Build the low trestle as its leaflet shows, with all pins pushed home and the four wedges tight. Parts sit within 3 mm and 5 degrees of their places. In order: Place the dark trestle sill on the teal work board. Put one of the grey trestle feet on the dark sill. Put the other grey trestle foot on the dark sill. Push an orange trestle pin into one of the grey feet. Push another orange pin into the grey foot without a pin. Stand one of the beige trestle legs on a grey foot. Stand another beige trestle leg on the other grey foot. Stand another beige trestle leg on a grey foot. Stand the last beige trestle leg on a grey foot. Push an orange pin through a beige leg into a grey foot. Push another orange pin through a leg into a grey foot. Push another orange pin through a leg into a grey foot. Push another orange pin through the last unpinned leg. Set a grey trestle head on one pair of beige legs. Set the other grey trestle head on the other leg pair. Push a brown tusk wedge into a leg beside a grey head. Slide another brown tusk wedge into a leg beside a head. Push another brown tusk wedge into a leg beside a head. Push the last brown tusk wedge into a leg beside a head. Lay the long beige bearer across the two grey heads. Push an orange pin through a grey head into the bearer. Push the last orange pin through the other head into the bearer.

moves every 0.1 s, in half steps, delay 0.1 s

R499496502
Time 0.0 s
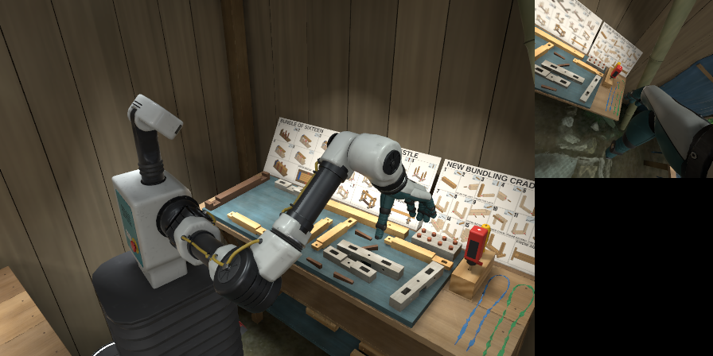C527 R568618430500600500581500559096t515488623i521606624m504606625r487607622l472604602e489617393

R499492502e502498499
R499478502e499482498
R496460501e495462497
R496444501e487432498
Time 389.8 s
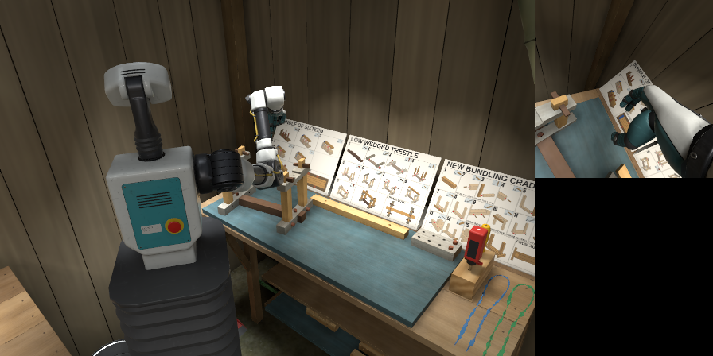C527 R506647645489599506513495599052t515513624i524580625m506580625r490540566l479539560e502655558

B467475469
B470477471
B474480475
B480485481
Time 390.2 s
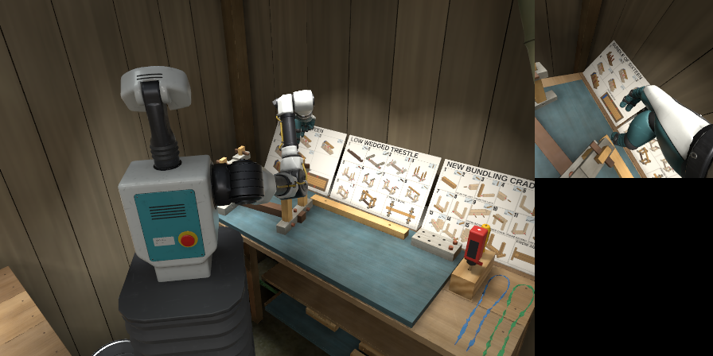C527 R532647625490599507522495597052t515513624i524580625m506580625r490540566l479539560e519655540

B487490487
hold
hold
hold
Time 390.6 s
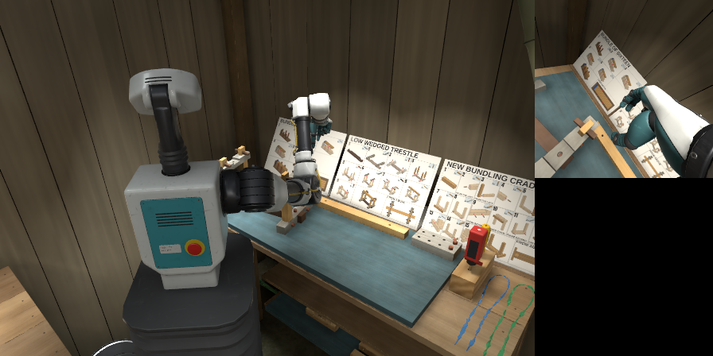C527 R541647617490599508525495597052t515513624i524580625m506580625r490540566l479539560e523655535

hold
hold
hold
hold
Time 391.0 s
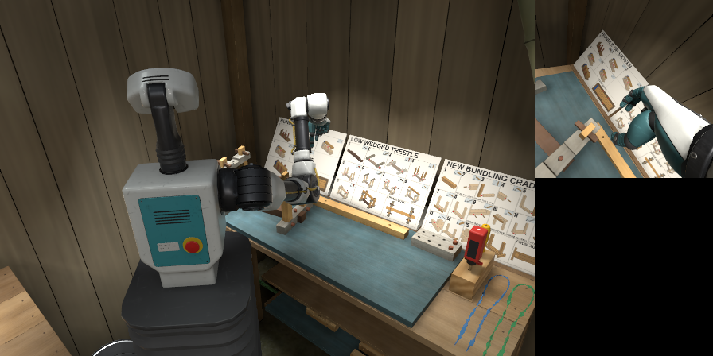C527 R540647618490599508525495597052t515513624i524580625m506580625r490540566l479539560e523655535

hold
hold
hold
hold
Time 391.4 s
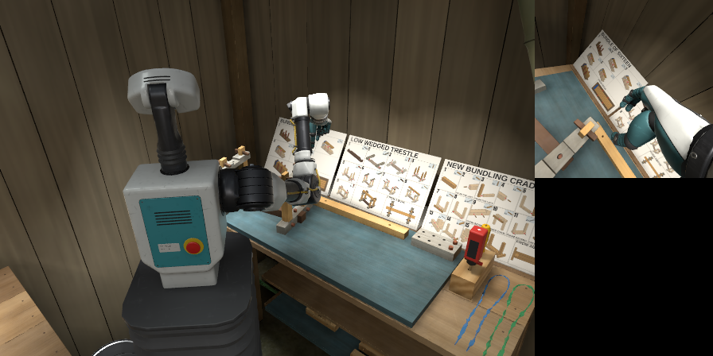C527 R540647618490599508525495597052t515513624i524580625m506580625r490540566l479539560e523655535

R528496481501510502500
R562498464502520506500
R603506446502532512500
R622520435502540514500
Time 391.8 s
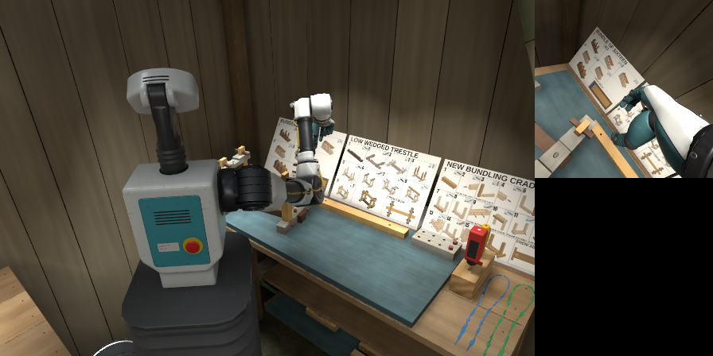C527 R548648614488599509533495594052t515513624i524580625m506580625r490540566l479539560e533655528

R619554437504540511500
R598590445503534510500
R569622458502526508500
R549638468502518506500
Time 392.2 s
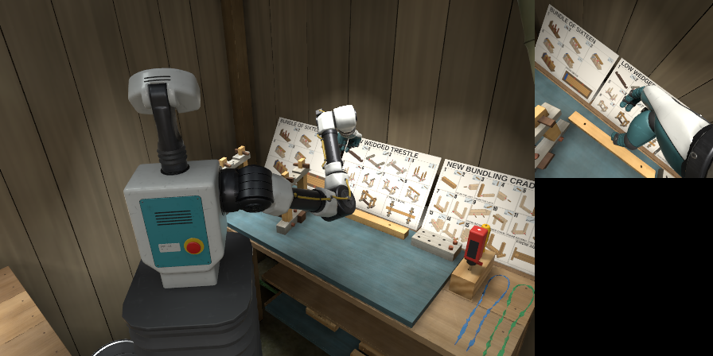C527 R570661603483598514556498583052t515513624i524580625m506580625r490540566l479539560e551657506

R537648476501514504500
R533648479501512504500
R530640482501512504500
R524624484501510502500
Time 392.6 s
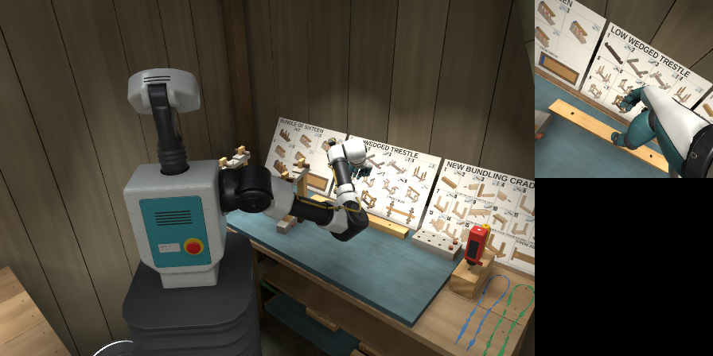C527 R578690599481597516564499577052t515513624i524580625m506580625r490540566l479539560e551663494

R515598489
R505572494500502500500
R499538498
R498512499
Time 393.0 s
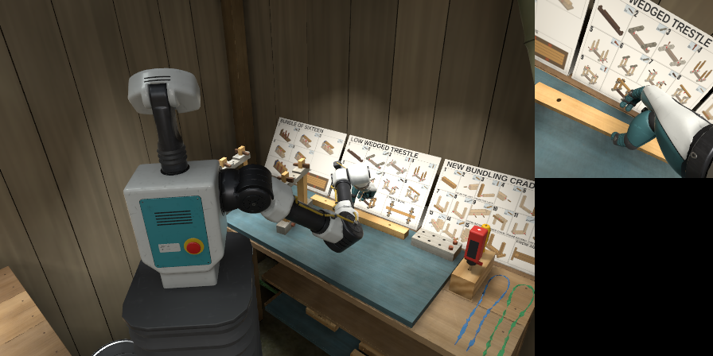C527 R581709597481597517566500575052t515513624i524580625m506580625r490540566l479539560e547669494

hold
hold
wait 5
R500494500
hold
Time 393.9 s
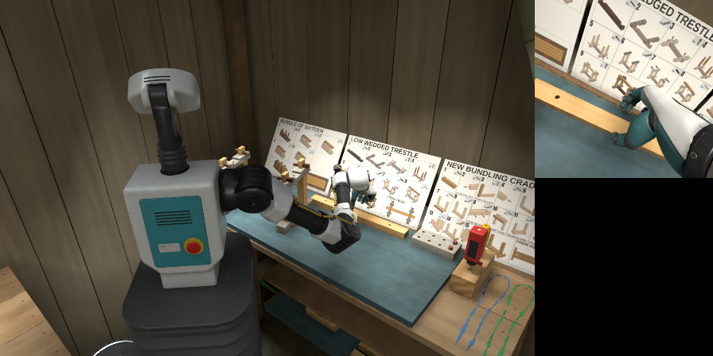C527 R581710597481597517566500575052t515513624i524580625m506580625r490540566l479539560e547669494

hold
hold
R497524497500502500500
R497550497
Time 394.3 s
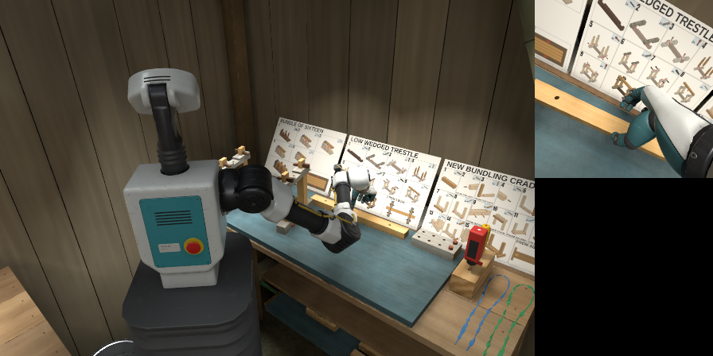C527 R581710598481597517566500575052t515513624i524580625m506580625r490540566l479539560e546669494

R495558497
R498544499
R498530499
R498520499
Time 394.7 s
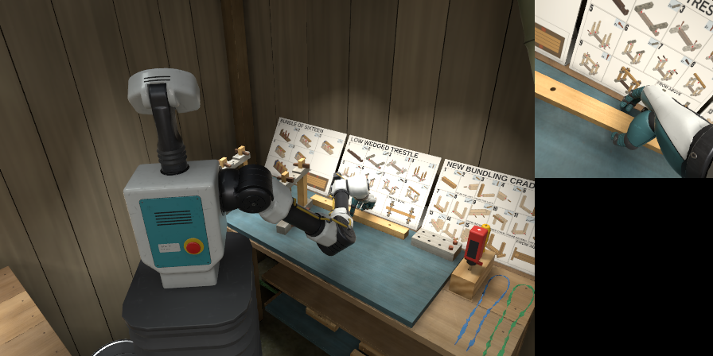C527 R581720597481597517567500574052t515513624i524580625m506580625r490540566l479539560e542673495

hold
hold
hold
Rt500505500i500495500m500495500
hold
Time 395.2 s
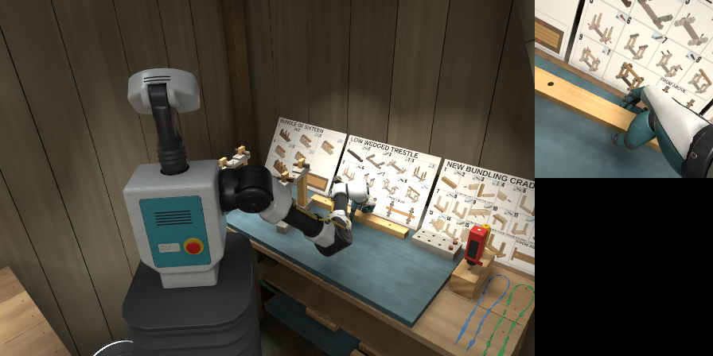C527 R581722597481597517567500574051t515514624i524580625m506580625r490540566l479539560e542673496

Rt500505500i500495500m500495500
Rt500504500i500495500m500495500
Rt500504500i500495500m500495500
Rt500504500i500495500m500495500
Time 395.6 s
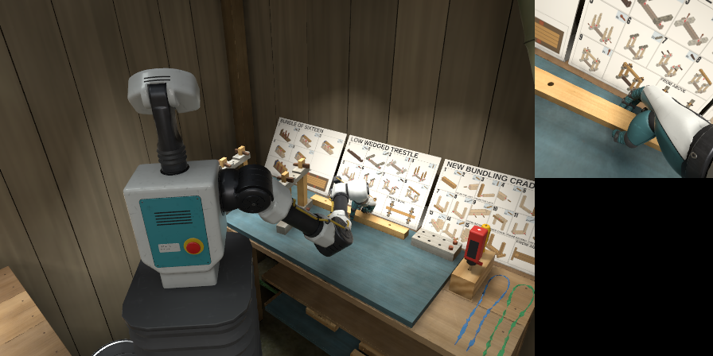C527 R581722597481597517567500574039t515519624i524573625m506573625r490540566l479539560e542673496

Rt500501500i500499500m500499500
Rt501514497i499494499m500493498r500500498l500500499
Rt502529492i499487497m500487495r500500497l501500497
Rt504538486i498482494m499482492
Rt504536487r500500497l501500497
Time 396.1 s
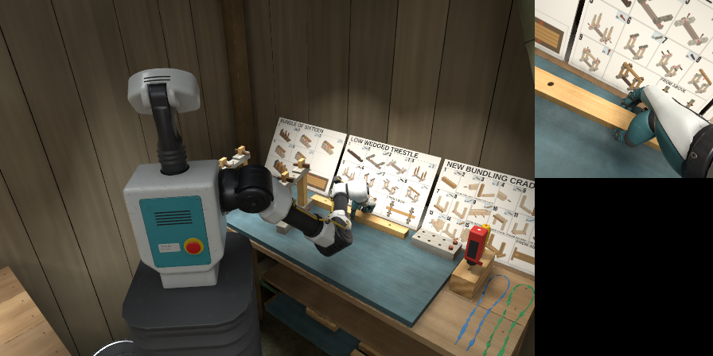C527 R581722597481597517567500574034t515522624i524571625m506571625r490540564l479539558e542673496

Rt504537486i498480494m499481493r500500497
Rl500500498
Rr500500497l500500498
hold
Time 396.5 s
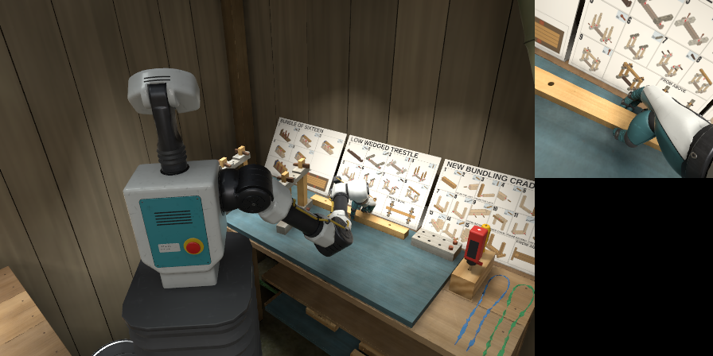C527 R581722597481597517567500574034t515522624i524571625m506571625r491540561l479539555e542673496

Rr499500497l500501498
R498492499
R498482499
R498456501r500501499l500501499
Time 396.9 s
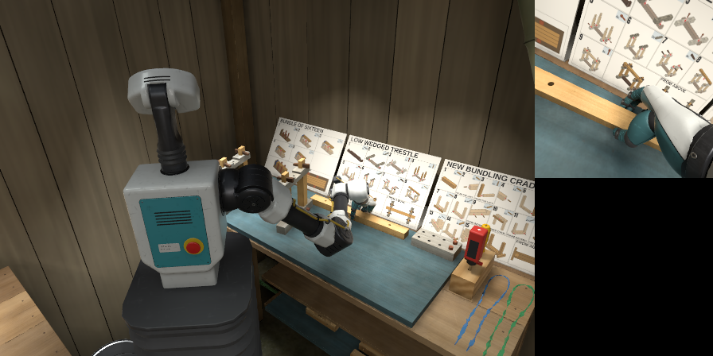C527 R581722597481597517567500574034t515522624i524571625m506571625r490540558l479540553e542673496

R498422501
R494388506
R484364517r500501499l500501499
R478348530500498500500
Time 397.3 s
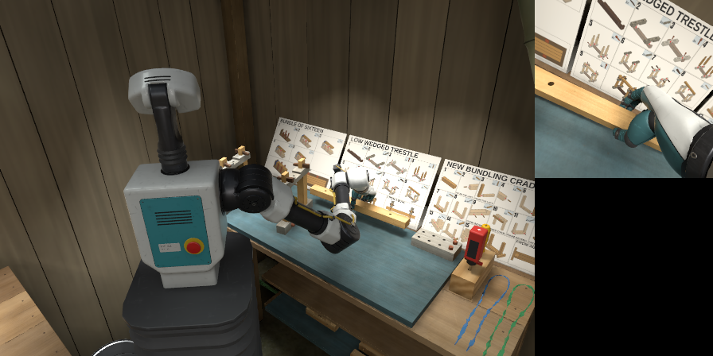C527 R580703599481597517567500574034t515522624i524571625m506571625r490541557l478541552e547668495

R477344534
R476344537500496500500r500502499
R475346535
R470350538
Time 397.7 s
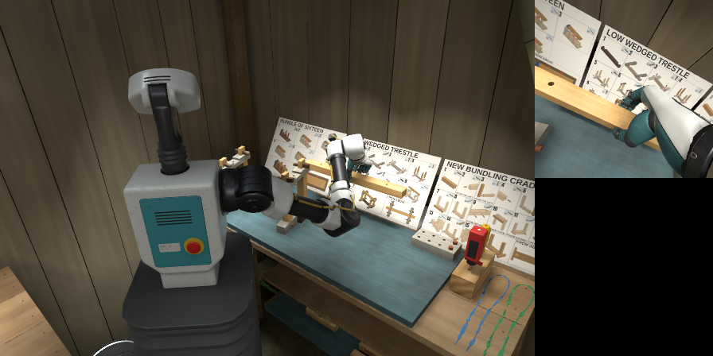C527 R576674606481597517566500575034t515522624i524571625m506571625r490543556l478542551e547660508

R463354543500498500500
R439378552500496500500
R409414565500494500500
R381454570500492500500
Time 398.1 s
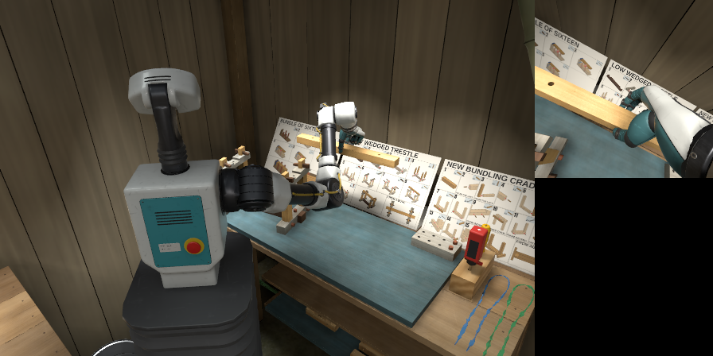C527 R565651617480597517564500577034t515522624i524571625m506571625r490543556l478542551e534652529

R364478567500492500500
R356490555500492500500
R350494542502492499500
R349494525502494499500
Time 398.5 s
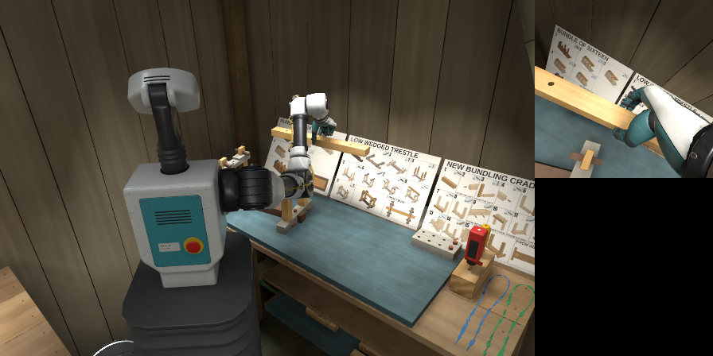C527 R538649628479597515560500580034t515522624i524571625m506571625r490543556l478542551e513652541

R347492511500494500500
R348498496500492500500
R348506482500492500500
R357526464500492500500
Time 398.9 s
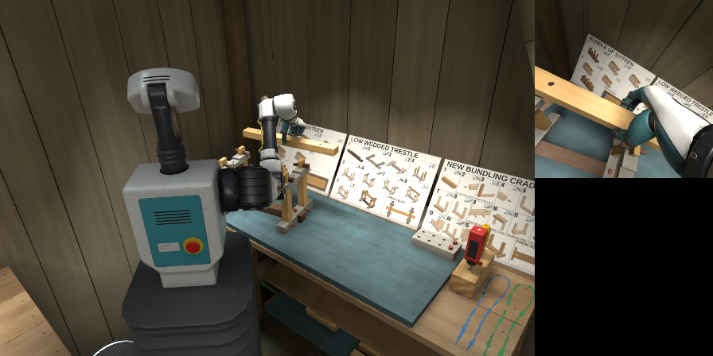C527 R508650629479597515556500583034t515522624i524571625m506571625r490543556l478542551e491656543

R368544452500494500500
R402554455500494500500
R443552471
R479540487
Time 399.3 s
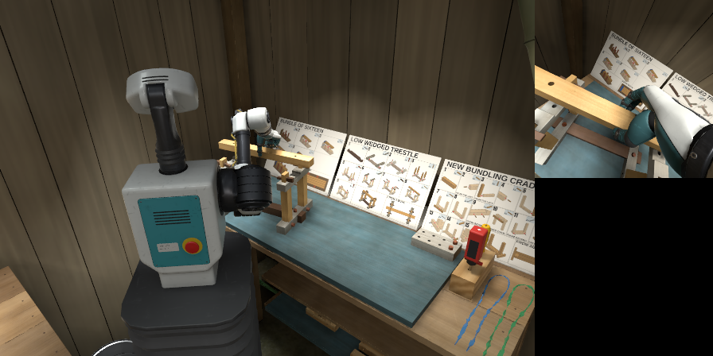C527 R488660621479597514553499585034t515522624i524571625m506571625r490543556l478542551e475666535

R494528495
R499512498
R498502499
hold
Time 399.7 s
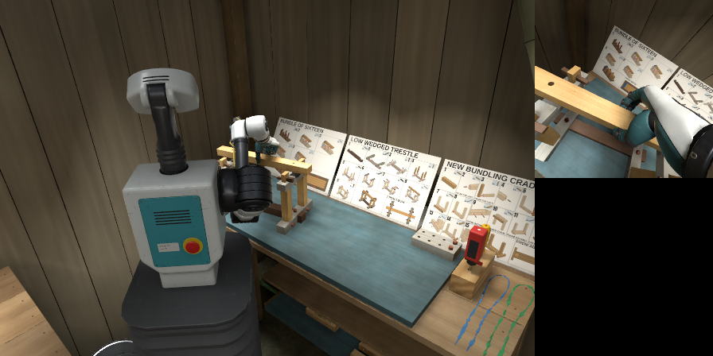C527 R488664621478597514553500585034t515522624i524571625m506571625r490543556l478542551e474669533

hold
hold
hold
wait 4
R496494495
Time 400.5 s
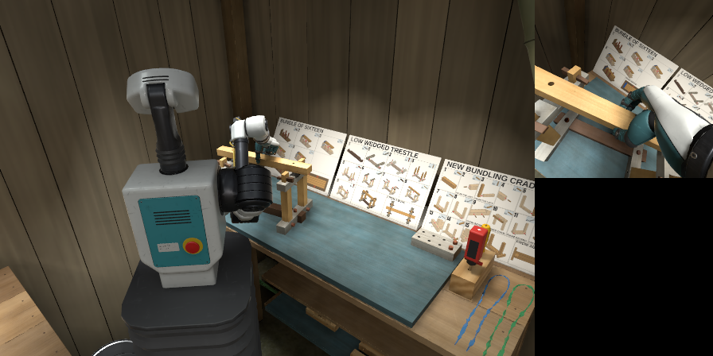C527 R487664621478597514553500585034t515522624i524571625m506571625r490543556l478542551e474669533

hold
hold
hold
R499496498
R499500498498500501500
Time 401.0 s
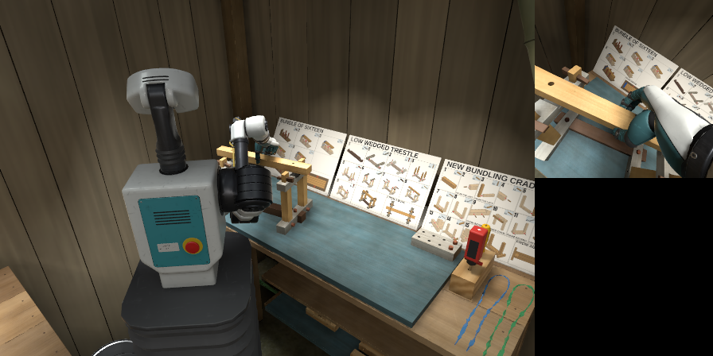C527 R487664621478597514553500585034t515522624i524571625m506571625r490543556l478542551e474669533

R498504499
R498506499498500501500
R497508497498500501500
R497508497
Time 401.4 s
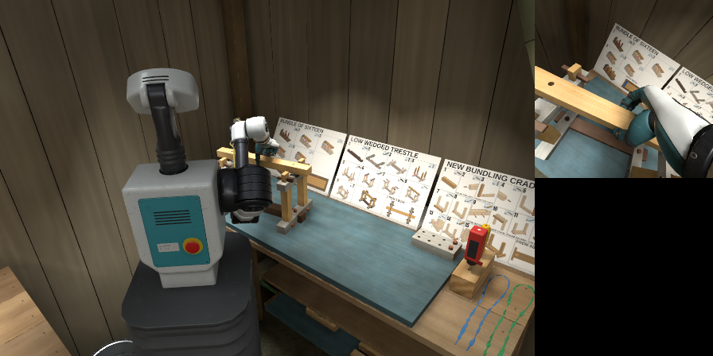C527 R487666621478597512553501585034t515522624i524571625m506571625r490543556l478542551e474669532

R497508497
R498508499
R498508499
R499508498
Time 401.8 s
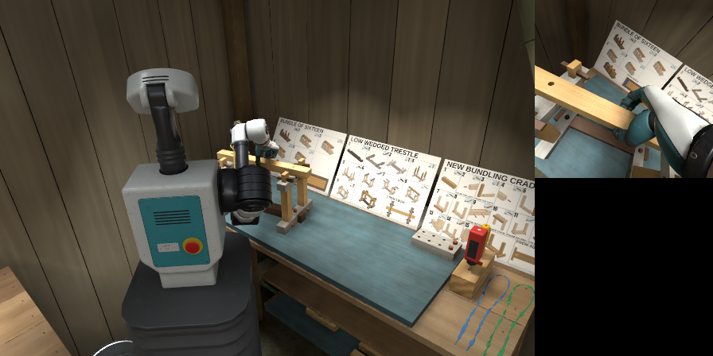C527 R487669621478597512553502585034t515522624i524571625m506571625r490543556l478542551e474670531

R499508496
R499504496
R497500497
hold
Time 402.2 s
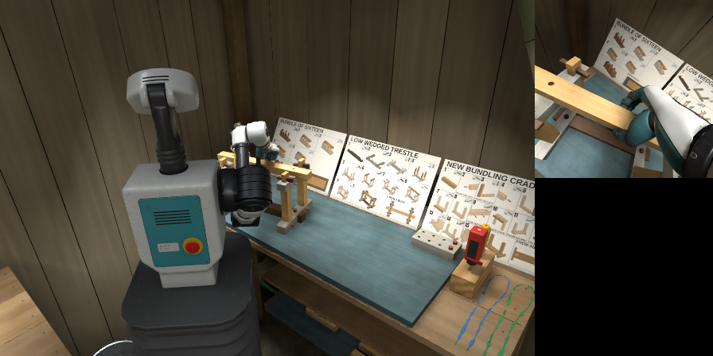C527 R487671621478597512553501585034t515522624i524571625m506571625r490543556l478542551e475671531

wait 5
R497498497t502522494i498489497m500489496
Rt500502500i500499500m500499500
Rt500498500i500502500m500502500
Rt500496500i500504500m500504500
Rt500491500i500509500m500508500r500499502l500499501
